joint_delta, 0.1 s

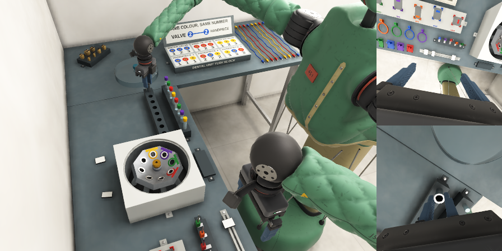R joints 103 71 -118 109 -91 74 -99, 691 -490 92, 0 0 -100, -70 -71 0, 24. L joints 109 71 -94 123 103 -98 52, 609 375 351, 0 0 -100, 0 -100 0, 110. Torso joints 684. Base. Camera 853 607 947, -23 -65 -73, -95 31 2

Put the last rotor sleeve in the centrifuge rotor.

R502502502501501503499476 B500500500
